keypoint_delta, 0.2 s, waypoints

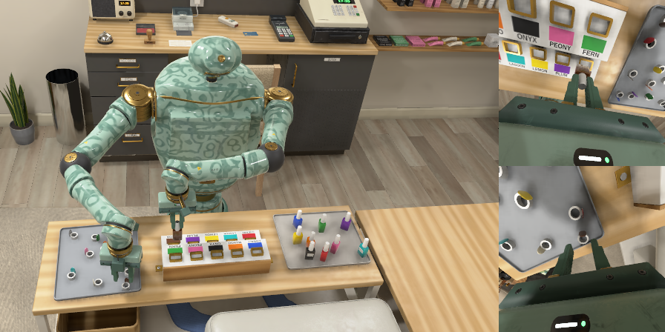R -258 1213 945, 1 100 -1, 100 -1 -3, 34. L -119 1146 1111, 1 100 0, -99 1 -17, 14. Base. Camera 1268, 6 62 78, 100 -9 0

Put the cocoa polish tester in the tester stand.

R500500500 L492524499513499500485500496 B500500500
